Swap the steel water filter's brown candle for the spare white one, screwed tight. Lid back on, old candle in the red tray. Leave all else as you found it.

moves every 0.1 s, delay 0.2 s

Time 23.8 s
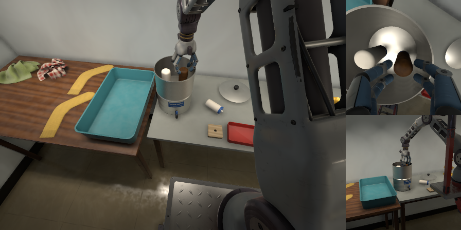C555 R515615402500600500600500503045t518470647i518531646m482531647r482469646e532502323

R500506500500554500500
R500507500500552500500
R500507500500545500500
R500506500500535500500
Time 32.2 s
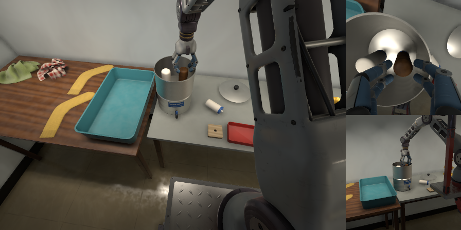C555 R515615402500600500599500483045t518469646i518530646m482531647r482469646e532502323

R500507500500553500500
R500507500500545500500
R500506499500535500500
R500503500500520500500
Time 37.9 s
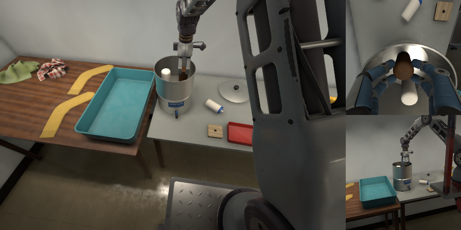C555 R515616402500600500486500401035t519475646i518525646m482524646r482476646e532503323

R500495500500549500500m500505500r500495500
R500496500500553501500
R500499500500554501500r500500501
R500501499500554500500i500501501r500500501
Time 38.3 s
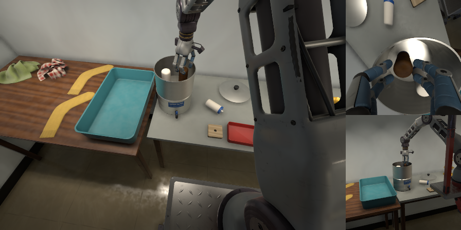C555 R515614402500600500427500432044t519469646i518529646m482530646r482470646e532502323

R500503500500554500500
R500506500500553500500
R500508500500552501500
R500507500500545501500
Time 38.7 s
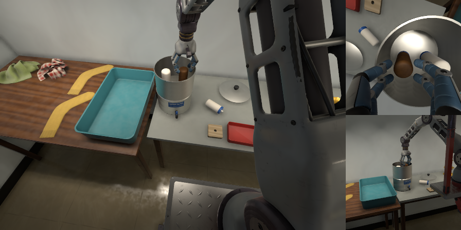C555 R515615402500600500400500506045t519469646i518531647m482530646r482469647e532502323

R501506500500535500500
R500504500500519500500
R500501500500506500500
R500499500500501500500
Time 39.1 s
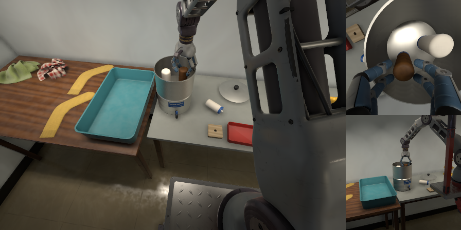C555 R515618402500600500416500554045t519469646i518531647m482530646r482471647e532504324

R500500500r500498500
Rt500501501i500498500m500499501r500502500
R500502500t500504501i500494500m500496501r500505500
R500503500
R500504500t500505500i500494500m500495500r500505500
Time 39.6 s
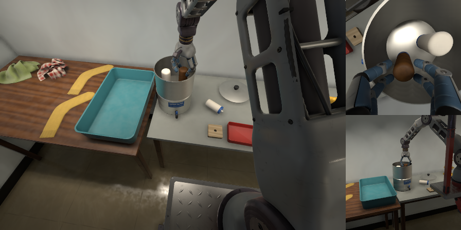C555 R515618402500600500416500555042t519471647i518529647m482529647r482472647e532504324

Rt500506500i500495500m500494500r500505500
R500501500t500507498i500490497m500490497r500509497
Rt500515495i500478492m500478492r500522492
Rt500514494i500478491m500477491r500523491
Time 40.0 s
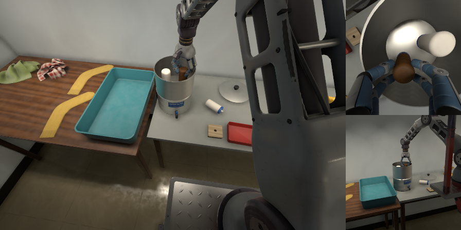C555 R515619402500600500416500555032t519476647i518524647m482525647r482476647e532504324

R500500500500498500500t499509496i500484494m500483494r500517494
R500500500500487500500t499506498i500488496m500487496r500513496
R500499500500473500500i500487496m500486496r500514496
R501499500500460500500t500508497i500485495m500484495r500516495
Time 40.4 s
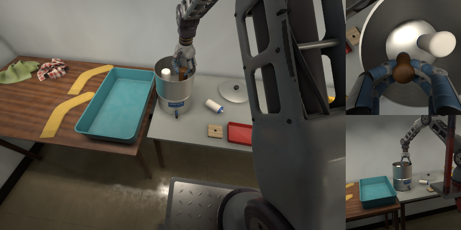C555 R515619402500600500412500548027t519479645i518522646m482523646r482477646e532504324

R501500500500451500500t500510497i500484494m500483494r500518494
R500500500500447500500i500483494m500482494r500519494
R500499500500446499500t499512496i500480493m500479493r500522492
R500499500500446499500t499513495i500478491m500477491r500524491
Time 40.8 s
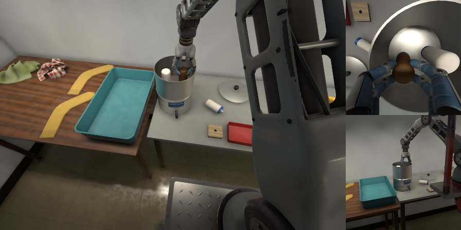C555 R515619402499600500402500482027t519479646i518522646m482523646r482477646e532504324

R500499500500446500500t499514495i500477491
R500498500500446500500t499513495i500479492
R500498499500448499500m500478492r500522491
R500497499500455499500
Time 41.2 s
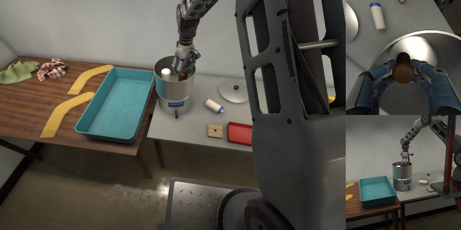C555 R515619402500600500445500416026t519479646i518521646m482523646r482477646e532504324

R500497500500465500500t500512496i500481493m500479493r500522492
R500499500500480500500
hold
Rt499509497i500484495m500483494r500518494
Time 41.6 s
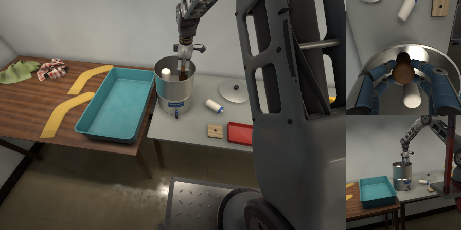C555 R515619402500600500493500400026t519479646i518521646m482523646r482478646e532504324

Rt499511496i500482494m500481493r500520493
R500497500t499507498i500488496m500487496r500515495
R500486500
R500472500t499508497i500486495m500485495r500517494
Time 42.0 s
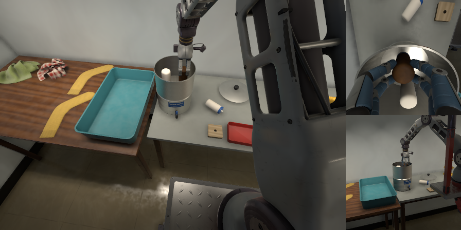C555 R515618402500600500495500400027t519479646i518521646m482523646r482477646e532504324

R500458500t499510496i500484494m500483494r500519493
R500450500t499511496i500482493m500481493r500521492
R500446499t500512496i500481493m500480493
R503447498499502500500i500480493m500479492r500522492
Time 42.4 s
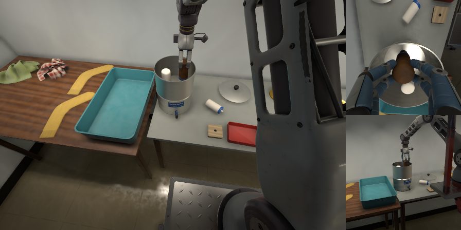C555 R515602402500600500495500400027t519479646i518521646m482523646r482477646e533497318

R515454489494509499500
R529465479489518499500
R539483473484525499500
R544498470482530499500
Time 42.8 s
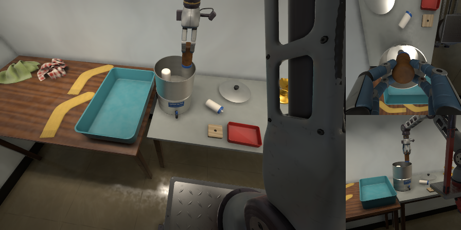C555 R523581395500599490476490403026t519479646i518521646m482522646r482477646e537491313

R544512471481532500500i500482493m500481493
R543518472481532501500
R541525475481532501500
R539527476481532501500
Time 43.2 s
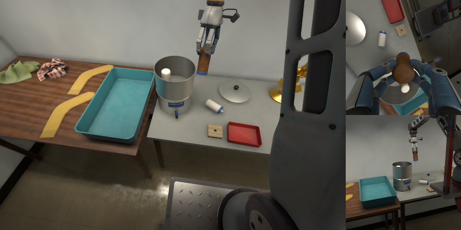C555 R542587382488593465436466431026t519479646i518521646m482523646r482477646e548492315

R537530476481532502500
R537531477482532502500
R536532478482532502500
R534533479482531502500
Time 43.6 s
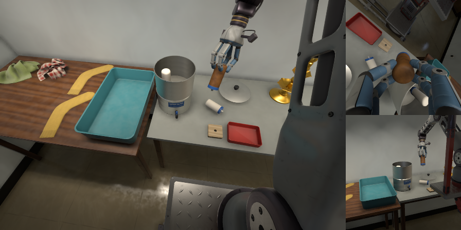C555 R555597373469583453416453473026t519479646i518521646m482523646r482477646e562499321

R533534479482531503500
R532534479482531503500
R532534479482532503500
R531534479482532503500
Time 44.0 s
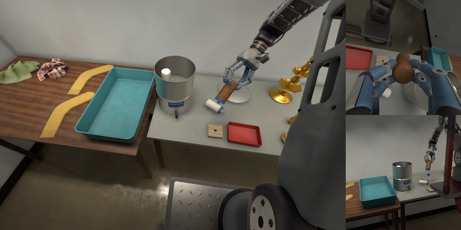C555 R569612363443568454418449527026t519479646i518521646m482522646r482477646e579508324

R531534479482531504500
R530534479482531505500
R529534478482531505500
R529534478482531505500
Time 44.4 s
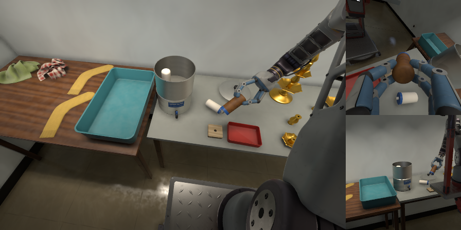C555 R581626355420553470446459573026t519479646i518521646m482523646r482477646e599520322

R529534478481530506500
R529534478482530506500
R526531479483527506500
R522526481486523506500t499511496r501521492
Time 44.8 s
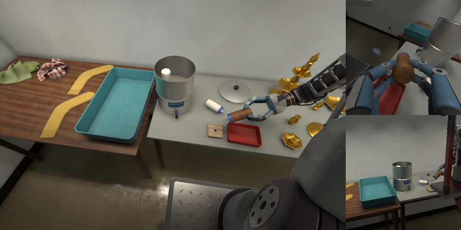C555 R595643345408539501494484599026t519479646i518521646m482523646r482477646e619533315

R515519486490517505500
R509512491493511503500
R505507495496506501500
R504503497498504501500
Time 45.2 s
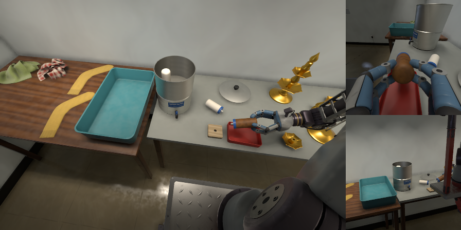C555 R600649340407534516516498599026t519479646i518521646m482523646r482477646e629541307

R502501498
hold
hold
R505511498
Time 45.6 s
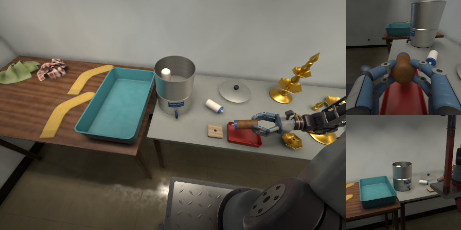C555 R601650340408534518520500598026t519479646i518521646m482523646r482477646e630541306

R510523497
R513530496
R512529496
R508524497500501500500
R504517498
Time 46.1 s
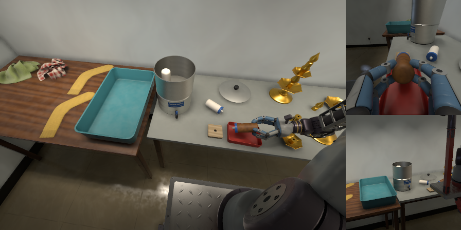C555 R606662338408534518519500598026t519479646i518521646m482523646r482477646e634553305

R502511499
R501507500
hold
hold
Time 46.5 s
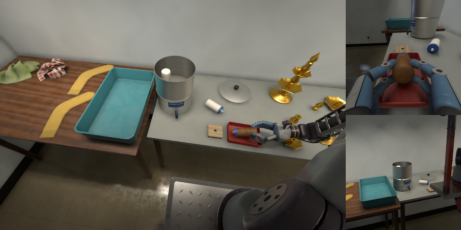C555 R607667338408534519520500598026t519479646i518521646m482523646r482477646e635558305

Rm501480493r501522492
hold
Rt499509497i501486495m501485495r501517494
Rt500503499i500495499m500495499r500506499
R500499500t500499500i500501500m500501500r500499500
hold
R501499500t500499500
Rt500499500i500501500m500501500r500499500
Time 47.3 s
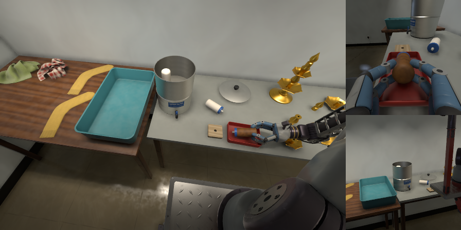C555 R607667337408534519520500598029t519478646i518523646m482524646r482476646e635558305

R500499500t500497500i500502500m500503500r500498500
R500499500t499492500i500508500m500507500r500493500
R501497500t499488500i500512500m500512500r500488500
R504488499t499488500i500513500m500516499r500484499
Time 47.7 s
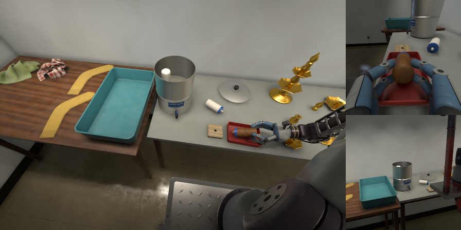C555 R607667338408534519520500598035t519474646i518525646m482527646r482473646e635558304

R507478499499500499500t500490500i500511500m500515499r500484499
R507470504495498497500m500507500r500494500
R502468512489496493500t500497501m500500501r500500501
R490475525481495487500
